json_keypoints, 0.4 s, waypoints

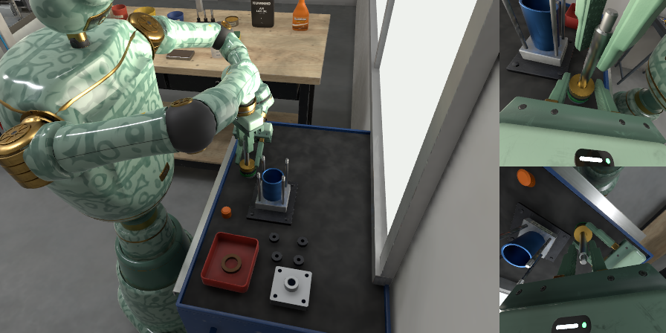R 362 96 117, 0 0 -100, -75 66 0, 24. L 362 100 46, 0 -88 -47, -100 0 0, 46. Base. Camera 575 -636 795, -19 68 -71, 97 22 -5
{"right": {"points": [362.8, 95.7, 236.5, 379.1, 81.2, 116.5, 345.6, 110.3, 116.6]}, "left": {"points": [362.4, 206.0, 102.4, 329.2, 100.1, 46.1, 395.2, 100.2, 45.8]}, "base": [0.0, 0.0, 0.000]}

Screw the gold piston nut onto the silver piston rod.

{"right": {"points": [362.9, 96.7, 236.9, 359.7, 74.5, 117.0, 364.7, 118.5, 116.9]}, "left": {"points": [361.8, 206.6, 103.3, 333.2, 101.0, 46.7, 389.5, 100.9, 46.3]}, "base": [0.0, 0.1, 0.000]}
